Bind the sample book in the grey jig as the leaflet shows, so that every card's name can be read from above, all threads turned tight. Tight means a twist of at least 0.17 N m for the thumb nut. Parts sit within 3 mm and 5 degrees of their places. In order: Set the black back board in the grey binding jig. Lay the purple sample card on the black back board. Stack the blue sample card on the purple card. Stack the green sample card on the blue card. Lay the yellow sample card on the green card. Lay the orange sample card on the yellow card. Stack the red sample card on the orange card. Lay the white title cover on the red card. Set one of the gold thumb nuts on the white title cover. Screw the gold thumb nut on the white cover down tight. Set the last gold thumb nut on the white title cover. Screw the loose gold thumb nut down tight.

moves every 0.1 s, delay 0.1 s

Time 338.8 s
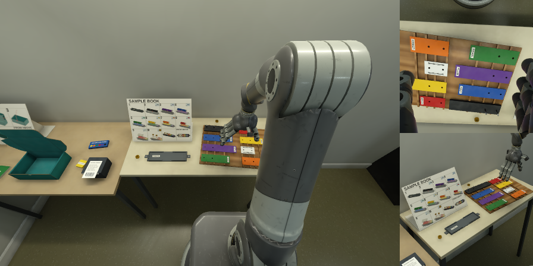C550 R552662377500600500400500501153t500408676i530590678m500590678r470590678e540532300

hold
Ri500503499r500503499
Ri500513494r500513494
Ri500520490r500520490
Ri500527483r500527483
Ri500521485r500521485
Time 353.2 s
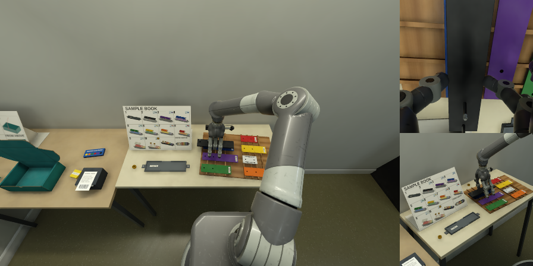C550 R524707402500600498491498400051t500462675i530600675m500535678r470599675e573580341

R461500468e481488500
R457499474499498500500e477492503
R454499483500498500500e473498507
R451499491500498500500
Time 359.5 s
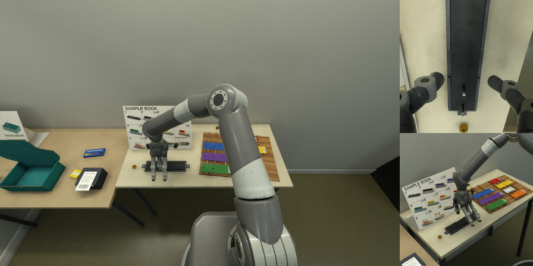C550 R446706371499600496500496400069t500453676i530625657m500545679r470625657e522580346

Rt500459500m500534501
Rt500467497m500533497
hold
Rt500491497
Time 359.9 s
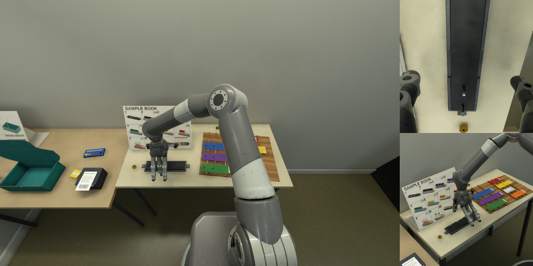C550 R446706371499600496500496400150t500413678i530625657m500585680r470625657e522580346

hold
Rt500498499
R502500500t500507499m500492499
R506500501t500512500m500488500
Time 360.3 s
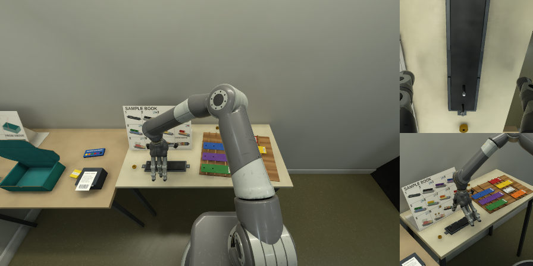C550 R446706371499600496500496400153t500408676i530625657m500590679r470625657e522580346

R510500502t500511499m500490499
R513500502500501500500t500509499m500490499
R516499503t500508500m500489500
R520499503t500507500m500488500
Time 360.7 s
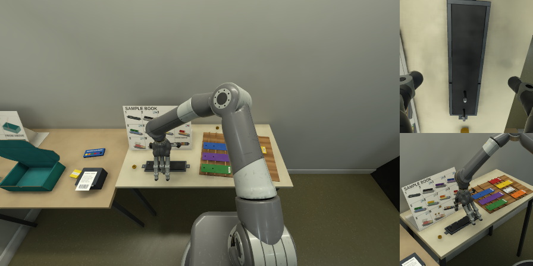C550 R451706372499600496499496400129t500422676i530625657m500574678r470625657e525579346

R522500503t500506500m500488500e519496501
R525500505500501500500t500507500m500489500e520496500
R527500505500501500500t500507500m500488500e520495499
R528500504t500508500m500488500e520494498
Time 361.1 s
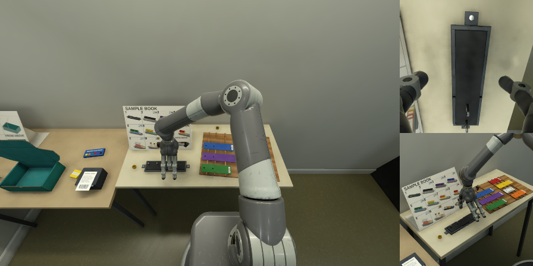C550 R461706373499600497498497400107t500430676i530625657m500560678r470625657e532576346

R528500504500501500500t500509499m500488499e520494498
R528500504t500509499m500488493e519494497
R529499505501501499500t500509500m500488488e519494496
R529500505t500510500m500494492e519495496
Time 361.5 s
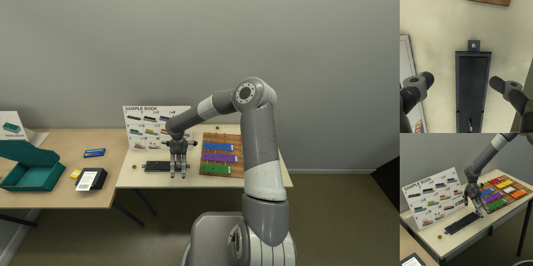C550 R474706375499600497497497400081t500439676i530625657m500543674r470625657e541574344

R528500505500501500500t500510500m500497493
R528500504t500510498
R529500504500501500500t500512490
R529500504t500511489m500499499
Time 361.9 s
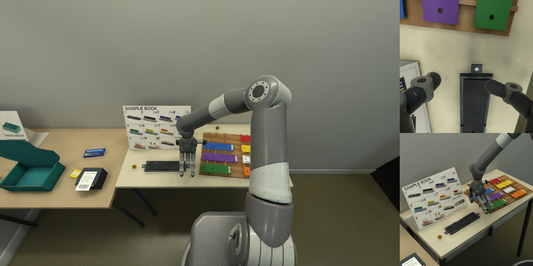C550 R486706377499600498496498400064t500451675i530625657m500538665r470625657e550571342

R528500505500501499500t500504501i500498502m500495499r500498502
R528500505500502499500t500498502i500501500m500500501r500501500
R528500505t500502495m500501500
R529500505501501500500t500503496i500499501m500498499r500499501
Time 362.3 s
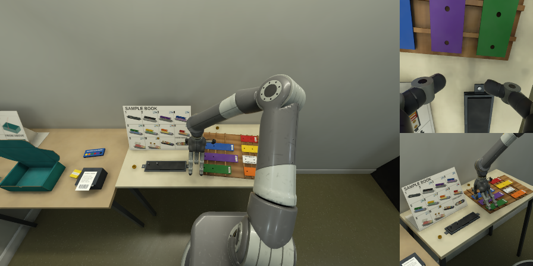C550 R499706379500600498494498400055t500457670i530625657m500536665r470625657e557570340

R529500505501501500500t500500497i500499500m500501500r500499500
R528501504t500500498m500500501e519501495
R527503504500501500500i500503497m500502501r500503497e519503496
R528505505t500500498i500503497r500503497e517503496
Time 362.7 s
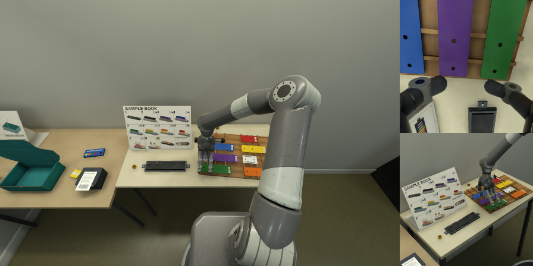C550 R511707381500600499493499400053t500460665i530620661m500536665r470620661e566569337

R528505505500501499500t500500498i500503497r500503497e516502496
R527505504i500503497r500503497
R525504504500501500500i500503497r500503497
R522504504i500503497r500503497
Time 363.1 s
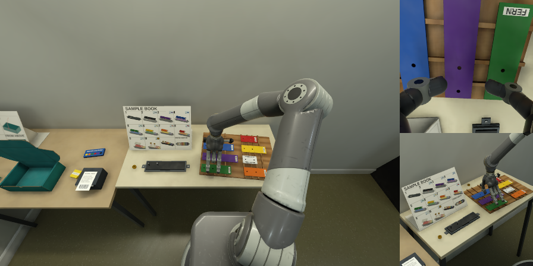C550 R523709383500600499491499400053t500461662i530619662m500537665r470619662e573570336

R520503503
R517502502i500503497r500506494
R513501502i500503497
R510500502
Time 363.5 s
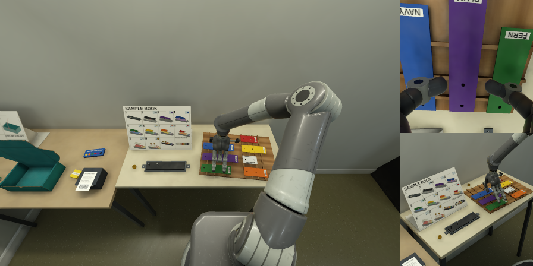C550 R531710384500600499491499400053t500461662i530617664m500537665r470618663e578571334

R507500501i500505496
hold
R501500500i500506495
R500500500i500505496
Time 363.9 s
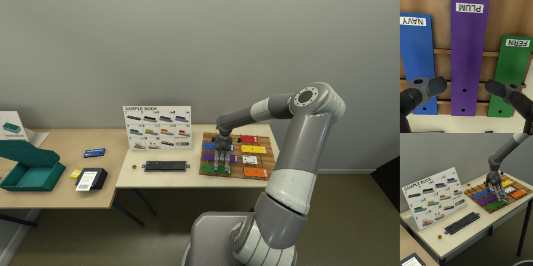C550 R534710385500600499491499400053t500460662i530620661m500537665r470619662e580571333

Ri500504496
R500505500501501500500
R500514500
R499519500
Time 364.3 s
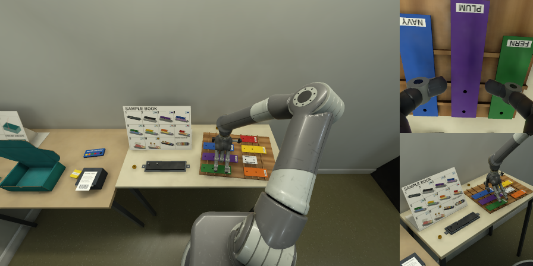C550 R534712385500600500490500401054t500460662i530624658m500537665r470619662e580572333

R500519501
R500516500
R500511500
R500506500
